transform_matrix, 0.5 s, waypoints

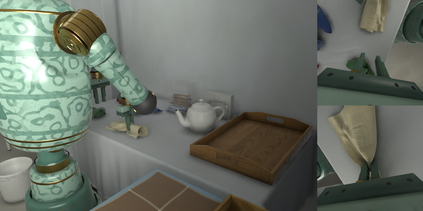R 385 -8 18, 0 1 -100, 100 -1 0, 7. L 363 189 124, 0 0 -100, -100 0 0, 31. Base. Camera -334 -904 495, 68 66 -31, 68 -73 -5
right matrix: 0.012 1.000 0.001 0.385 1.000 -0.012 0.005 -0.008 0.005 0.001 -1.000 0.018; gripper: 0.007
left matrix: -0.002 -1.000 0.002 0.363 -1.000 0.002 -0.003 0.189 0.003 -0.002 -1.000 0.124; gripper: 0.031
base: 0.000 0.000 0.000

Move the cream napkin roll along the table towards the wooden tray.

right matrix: 0.011 0.988 0.155 0.380 1.000 -0.012 0.003 -0.025 0.005 0.155 -0.988 0.068; gripper: 0.006
left matrix: -0.002 -1.000 0.002 0.363 -1.000 0.002 -0.003 0.190 0.003 -0.002 -1.000 0.124
base: 0.000 0.000 0.001
